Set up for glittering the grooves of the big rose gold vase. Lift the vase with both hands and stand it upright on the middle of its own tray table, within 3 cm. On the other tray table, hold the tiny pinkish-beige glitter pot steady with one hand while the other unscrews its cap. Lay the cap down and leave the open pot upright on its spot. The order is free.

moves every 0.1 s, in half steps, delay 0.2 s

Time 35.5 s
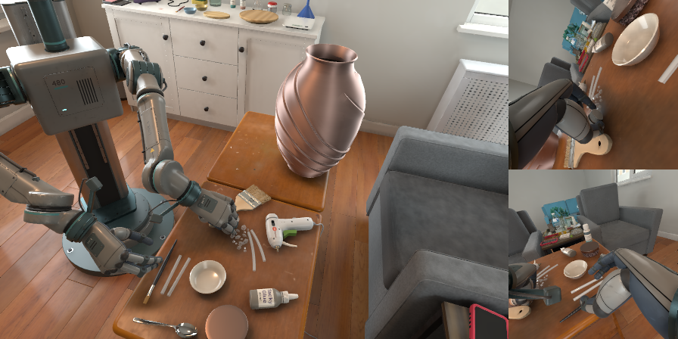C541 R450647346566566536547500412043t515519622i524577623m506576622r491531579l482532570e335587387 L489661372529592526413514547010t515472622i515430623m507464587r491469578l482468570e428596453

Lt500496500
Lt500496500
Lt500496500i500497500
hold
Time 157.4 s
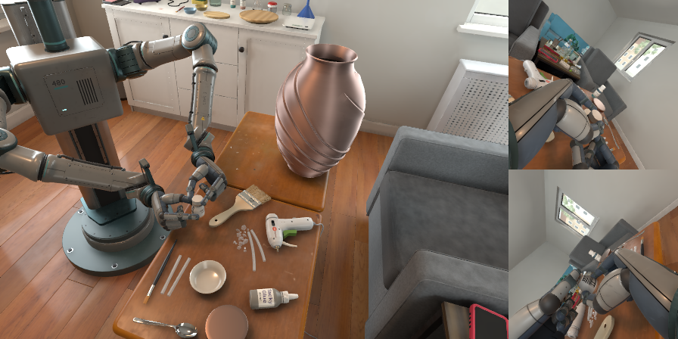C541 R471644374599490491491500400008t516527621i515567623m507533570r492529564l483531557e352616391 L474635374465514408407500536005t516472622i515436622m507468572r492472566l483469557e461584499

Rt503521493i503480496l501500502 Lt500506500i500493500m500499503r500500503l500500503
Rt503525490i504474493m500500499r500500498l501500500 Lt500504500m500500506l499499508
Rt502521492i503476494m500500498 Lt500501500m499497509r499497506l499499507
Rt501516495i502484497l501500499 Li500499500r499498506
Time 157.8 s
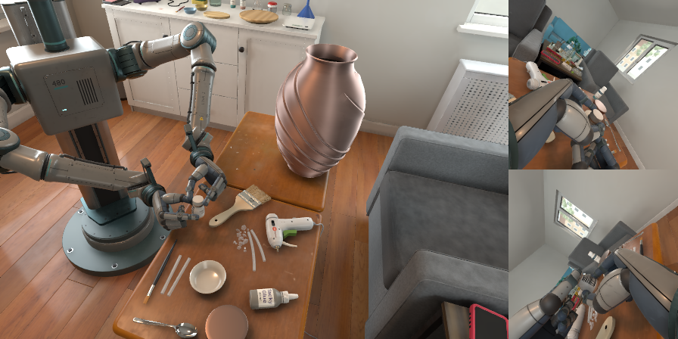C541 R471644374599489489489500401007t517529621i515568623m507533573r492529566l483531558e353616391 L474635374466514407406500534011t516476622i515431623m507468574r492472568l483470558e461583498

Rt500511497i501489498m500500498r500500498 Lm500497506r499498505l500499502
Rt500509498i501492499 Ll500499502
R500500500500494500500t500507498i501495499m499500500 L502500500500506500500m500499503r500499503l500499505
R500500498500484500500t499505498i500496499m500500503r499501500l501501503 L504500499500516500500l500499505
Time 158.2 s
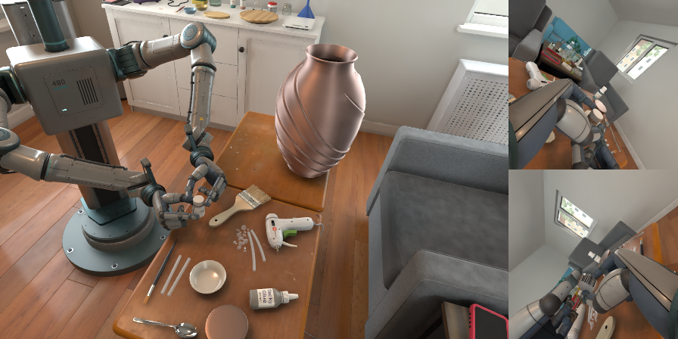C541 R471644374599489489489500401007t517528622i515567623m507533571r492529564l483530557e353616391 L474635374466514407406500534015t516477622i515428623m506465583r492470575l482469565e461583498

R501500494500476500500t499504499i500497500m500500505r499501502l501501504 L504502499500526500500l500499502
R500502492500472500500t499503499i500498500m500501506r499501504l501501506 L504502499498530500500l500499502
R498502492500468500500m500501506r500500505l500500506 L506502501498530500500e515542515
R501502494500466500500m500501505r500500504l500500505 L508502498500532500500l500500501e502514491
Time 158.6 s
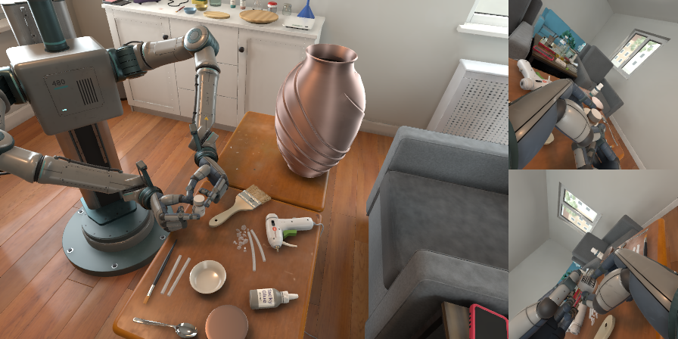C541 R472644374599489500500500400009t516526622i515567623m507533573r492529566l483531559e350616389 L474634374456514411410500544016t516477622i515428623m506464586r492469578l482468570e463588501

R500500492500464500500t500505499i500497500 L503500495500534500500m500500501e491492467
R500502492498462500500t501508498i501495499m500500501r500500499 L501502496502538500500
R502502491498458500500t501509498m500500498r500500497l501500499 L503500495502542500500
R502502491500458502500t501509498i501493499m500499497l501500498 L503500495502544500500
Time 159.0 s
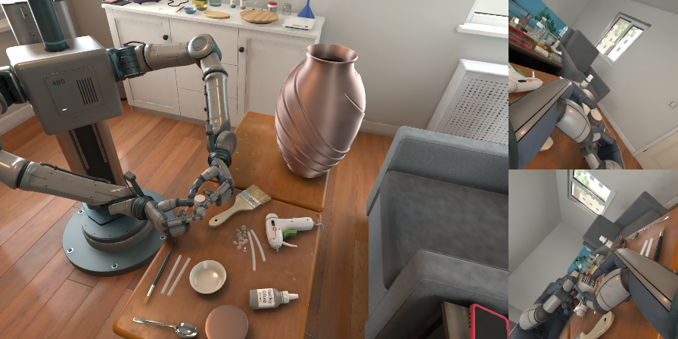C541 R472644373596488524524500403010t516526622i515567623m507534580r492530572l482531564e344616387 L475635374437513424423500564016t516477622i515428623m506464586r492469578l482468570e465592500

R503500493500466502500t501514496i502487498m500499496r500500496l501500498 L503502495500536500500
R504498497500474502500t502522492i503476495r500500496l501500498 L504500497500524502500
Rt503527489i505471492m500500496r500499496l501500498 L502498500500512502500
R500498502500496500500t502522492i503478494m500499496r500499496l501500497 L500498500500504500500
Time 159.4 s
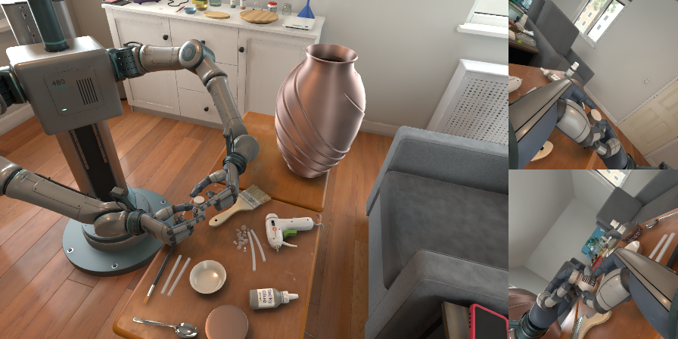C541 R472644372586489550551500414008t516528622i515568623m507533577r492530569l483531562e344616387 L475635374417514446445500584016t516477622i515428623m506464587r492469578l482468570e460594486

Rt502516495i500485497m500499496r500500496l501500497
R500498500t502511496i496489497m500500497
Rt502507498i499494499 Lt499495500i500508499
Rt501506498i500496499m500500501r499500499l501500501 L500500502
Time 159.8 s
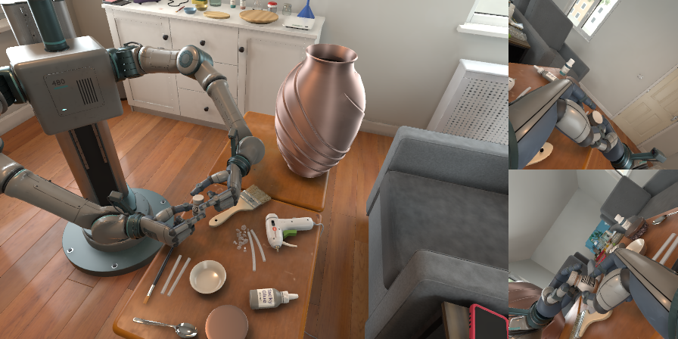C541 R472644372582490556556500417007t516528622i516567623m507532572r492529565l483531558e345615387 L475634374414514451450500587016t515477622i515428623m506464587r492469578l482468570e459596483

Rt500505499i500497500m500500504r499500501l501500503 L503500504t500496500
Rt499504499i500497500m500501506r499500503l501501505 Lt500496500i500501500
Rt499503500i500498500m500501503l500500502 Lt500499500i500498500
Rt500501500i500499500m500500498r500500499l500500499 L498500498t502480493i503518495m500501497r500501497l501500498
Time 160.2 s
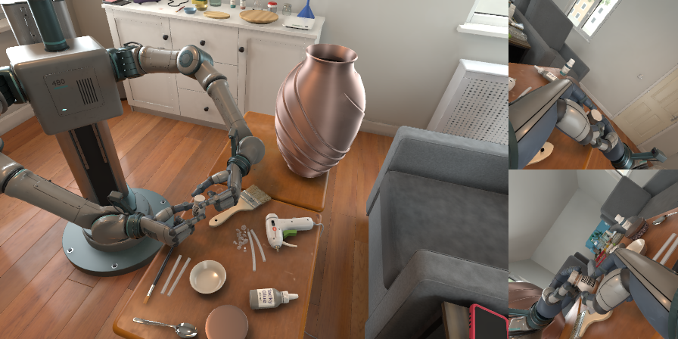C541 R472644372582490556556500417008t517526622i515567623m507532572r492529565l483530558e345615387 L475634374414514451450500587009t515473622i515434622m506464587r492469578l482468570e459596484

Rt501499500i500501500r500500497 L497500496t505464482i507536485m500502496r500501496l501501496
Ri500501500l501500498 Lt507457474i509544477m500502496r500501496l502501496
Rm500500498 Lm500502496r500501496l502501496
Rr500500499 Lm500502496r500501496l502500496
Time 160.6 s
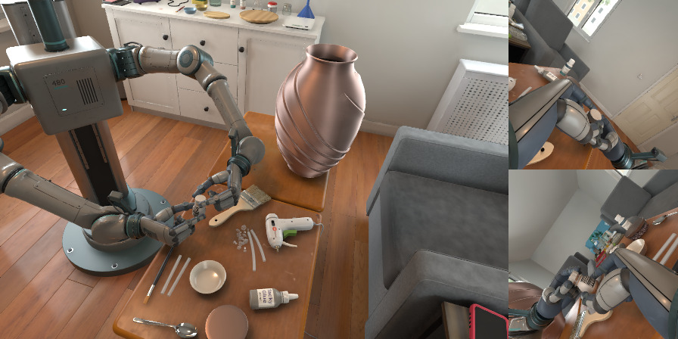C541 R472644372583490556556500417010t517525622i515568623m507533573r492529566l482530559e345615387 L475635374414514451450500587004t515469621i516436622m506465585r492469576l482468568e459596483

Rt500501500 Li506528484m500501496r500501496l501501496
Rt499501500i500501500m500500502r500500502l500500502 Lt503473485i503515493m501501496r500501496l501501496
Ri500501500m499501507r500501507 Lt502478490i502512495m501500496r500501496l500501496
Rm499502506r499501507l500501508 Lt500510504i498485504m500497509r499498507l499499506
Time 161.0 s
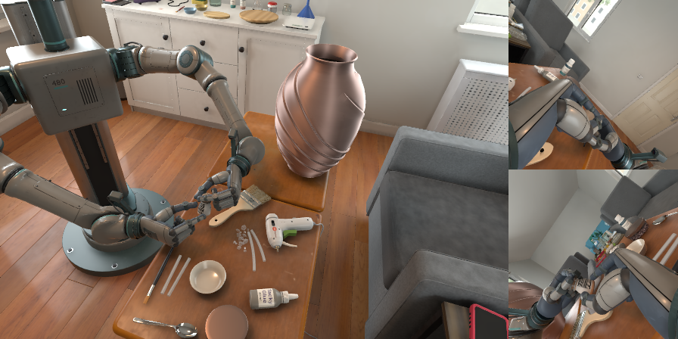C541 R472644372583490556556500417011t517525622i515568623m507533572r492529565l483530558e345615387 L475635374414514451450500587000t517461618i518453617m506467574r492470572l484469563e459596483

Rt499500500m499502509r499502508 Lm499497510
Rm500502505r499501506l500501507 Lm499497509r499497505l499499507
Rr500501503l500501506 Lm500498507r500499502l499498506
Rm500501503r500500502 Li499498500l500499502
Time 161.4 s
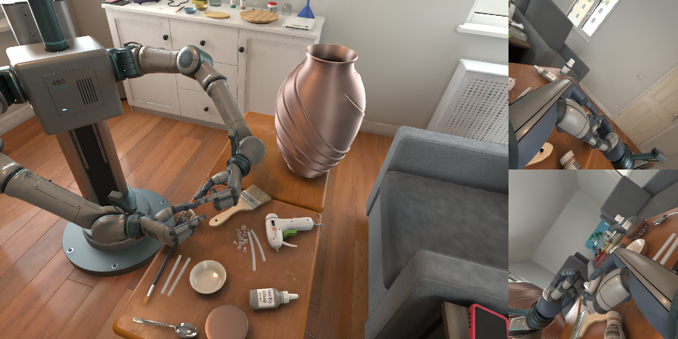C541 R472644372583490556556500417011t516526622i515569623m506535579r492530573l482531564e345615387 L475635374414514451450500587000t515464620i517441622m507466580r491470576l483469565e459596483

Rr500500501 Ll500499502
Ri500499500l500501502 Ll500500501
R495498497498500502500t499492500i500508500m500500502 Lt500510501i500490501
R486496493497500505500
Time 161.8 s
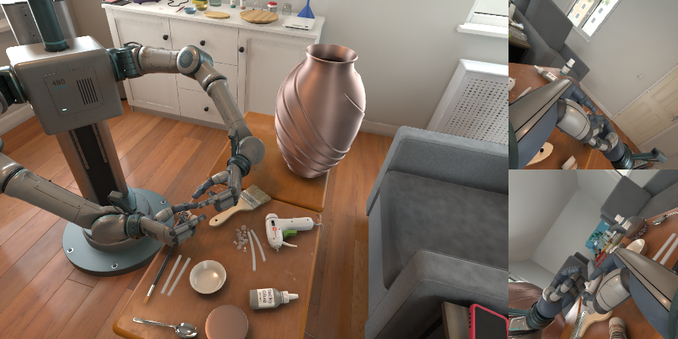C541 R472644372583490556556500417012t516526622i515569623m506536583r491531578l482532569e345615387 L475635374414514451450500587004t515469621i516436622m507464586r491468578l482468569e459596483

R471492479494502511500m500500502e466476485 Lt500508500i500493500
R454486467488502521500i500502500e446462479
R445478454483504526500e443444481
R449478451481504528500e457436491 L498500500
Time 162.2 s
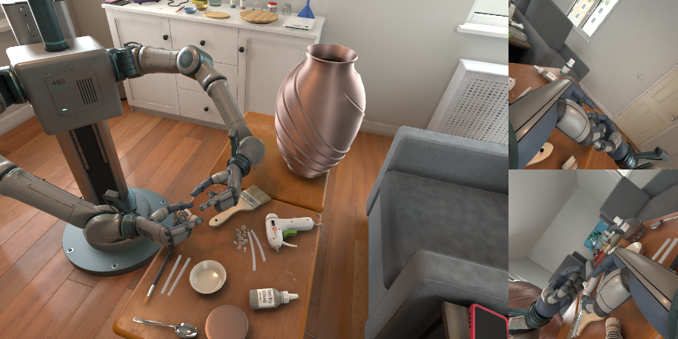C541 R469643370583495555555500417022t515519622i515577623m506536586r491531578l482532570e342612385 L475635374414514451450500587017t515478622i515427623m507464587r491468578l482468570e459596483

R457478450482504530500
R465478450482502530500
R470480447482502530500
R474480446482504530500
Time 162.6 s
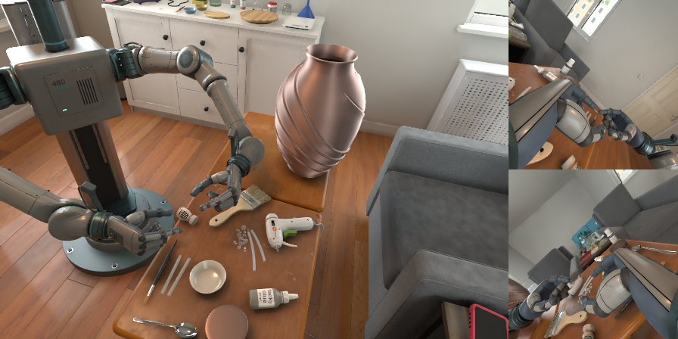C541 R459640361584516552553501415023t515518622i515577623m506536587r491531578l482532570e332599383 L475635374414514451450500587018t515479622i515426623m507464587r491468578l482468570e459596483

R475478448482504530500
R475478448482504530500
R478480452484504530500
R480482455485504528500
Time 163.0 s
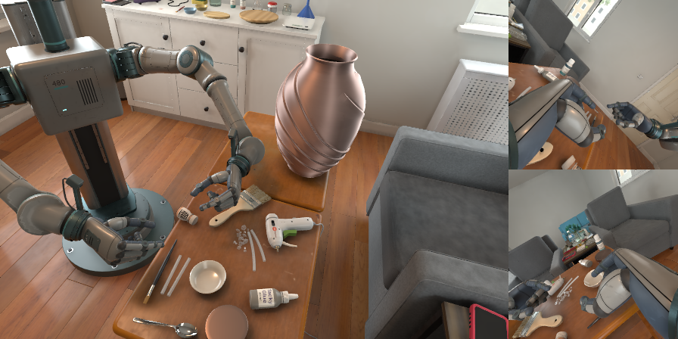C541 R451636348578544546550501414023t515518622i515577623m506536587r491531578l482532570e336582390 L475635374414514451450500587018t515479622i515426623m507464587r491468578l482468570e459596483

R485486466486504521500
R489492478490504512500
R493496487495502507500
hold
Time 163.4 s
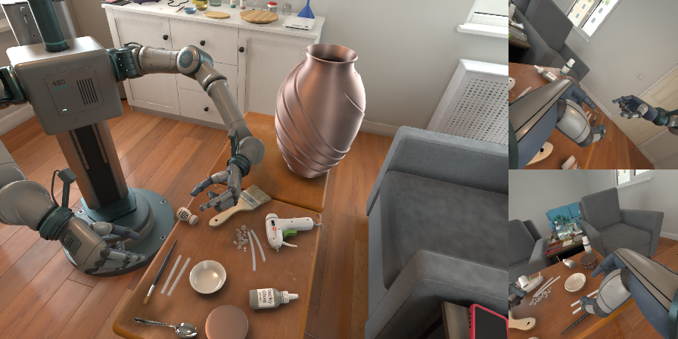C541 R447633338568563537548500412023t515518622i515577623m506536587r491531578l482532570e345574398 L475635374414514451450500587018t515479622i515426623m507464587r491468578l482468570e459596483

hold
hold
hold
L500496498498500500500
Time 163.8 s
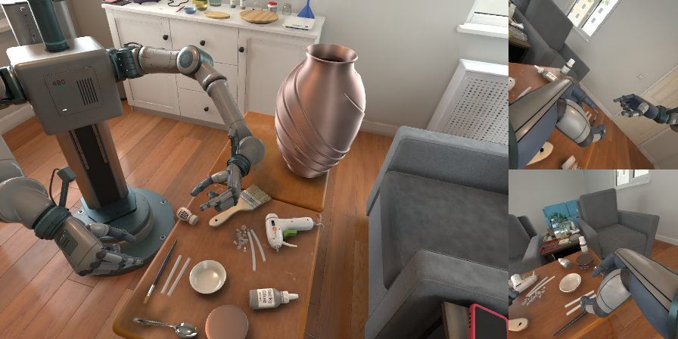C541 R446633337567566535547500412023t515518622i515577623m506536587r491531578l482532570e347573400 L475635374414514451450500587018t515479622i515426623m507464587r491468578l482468570e459596483

L497490496495498503500
L494484493493496506500
L494478489491492506500
L491470486488490509500
L489466486486490511500
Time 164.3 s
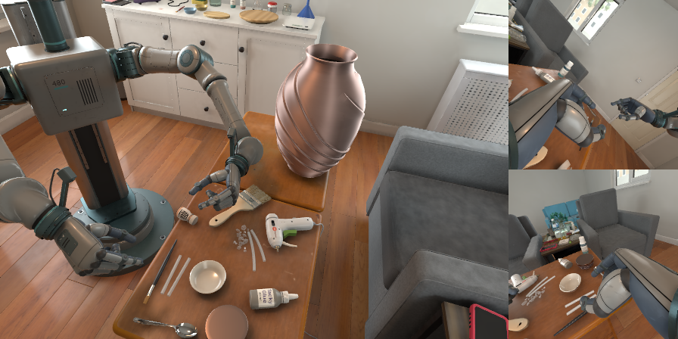C541 R446633337567566535547500412023t515518622i515577623m506536587r491531578l482532570e347573400 L474633373415510449449501586018t515479622i515426623m507464587r491468578l482468570e459596484

L488462484484488512500e499488506
L488460482484484513500e499486506
L486460481487482515500e500486508
L486462481491482514500e502488508
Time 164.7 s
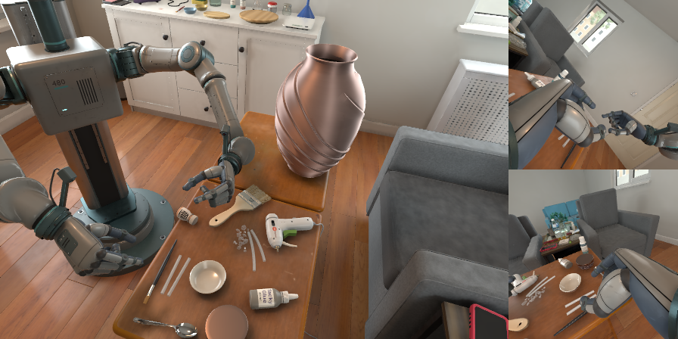C541 R446633337567566535547500412023t515518622i515577623m506536587r491531578l482532570e346573400 L472624369420497440440506580018t515479622i515426623m507464587r491468578l482468570e460594486

L485468477494480511500e499486504
L484478473498478509500e496486499
L483492467505476503500e491482494
L482510463515476495500
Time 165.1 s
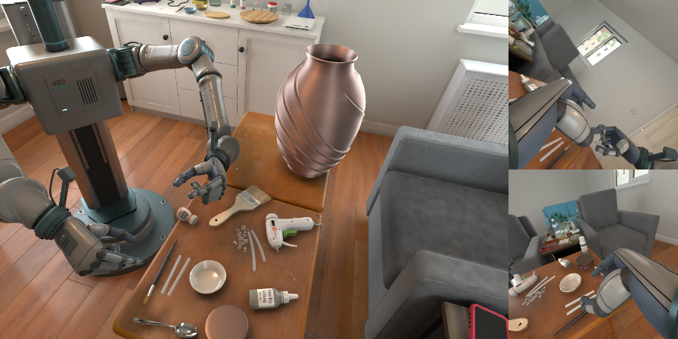C541 R446633337567566535547500412023t515518622i515577623m506536587r491531578l482532570e347573400 L470616365429486431430505572018t515479622i515426623m507464587r491468578l482468570e460591487

L481530457525478483500
L482554453535480470500
L485576450546484456500e465486452
L491586455555490441500e461488449
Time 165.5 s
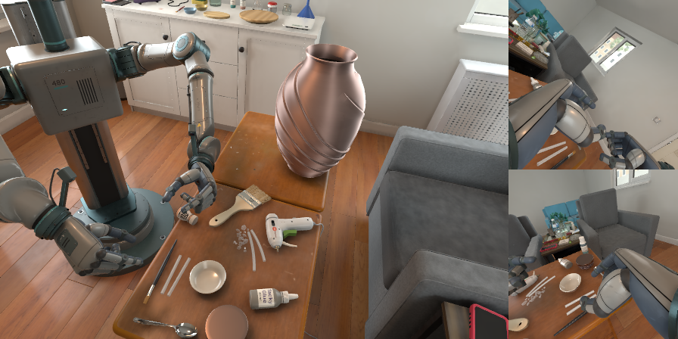C541 R446633337567566535547500412023t515518622i515577623m506536587r491531578l482532570e346573400 L466619356441496419419502559018t515479622i515426623m507464587r491468578l482468570e457587484

L501588467560498434500e456490448
L514574487562508434500e460492455
L524560505560516436500e466494466
L531544522558524443500e477496478
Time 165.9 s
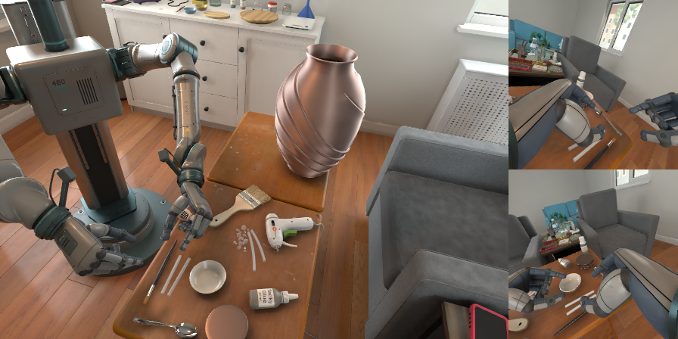C541 R446633337567566535547500412023t515518622i515577623m506536587r491531578l482532570e346573400 L465641347459555428420516558018t515479622i515426623m507464587r491468578l482468570e449585474

L534530536555532450500e487498486
L535518548551538459500e495500495
L534508554546542466500e500502500
L530500557541548473500e505504503
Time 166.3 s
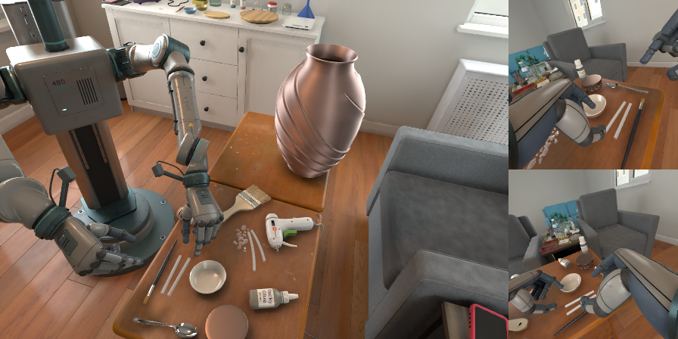C541 R446633337567566535547500412023t515518622i515577623m506536587r491531578l482532570e346573400 L472651354479592466441516579018t515479622i515426623m507464587r491468578l482468570e444584469

L523492559535552480500e508504507
L512488557528554488500e510506508
L500486551519554494500e509504506
L491482545512556499500e509504506
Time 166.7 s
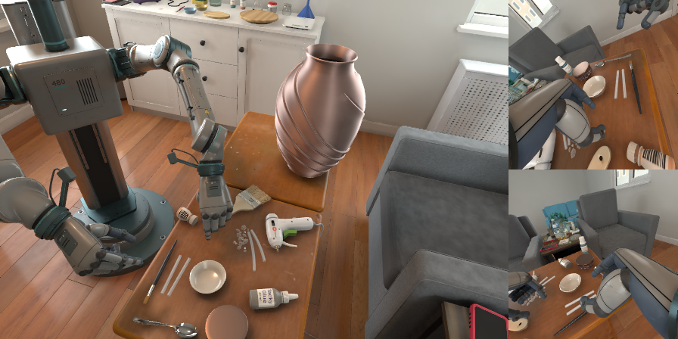C541 R446633337567566535547500412023t515518622i515577623m506536587r491531578l482532570e346573400 L478651367491600498475499597018t515479622i515426623m507464587r491468578l482468570e445585470

L481480537505556505500e509508506
L475478528498552509500e509508506
L472478520492546512500e508506507
L473478516490538512500e507506505
